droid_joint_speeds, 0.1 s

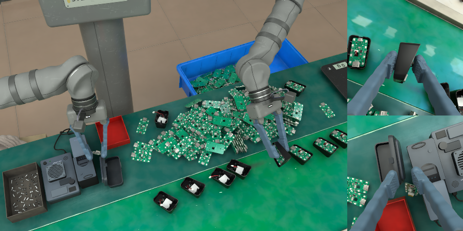R joints 61 32 -86 126 80 -118 -49, 439 -81 82, 39 -1 -92, -3 -100 0, 23. L joints 57 76 -90 117 27 -62 -62, 552 444 85, 74 19 -64, 36 -92 14, 27. Camera 940 1 940, -55 16 -82, 24 97 3

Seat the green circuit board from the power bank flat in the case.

[0.00, 0.00, 0.00, 0.01, 0.00, -0.01, 0.02, 0.84, 0.00, 0.01, 0.00, 0.01, -0.01, 0.00, 0.01, 0.87]
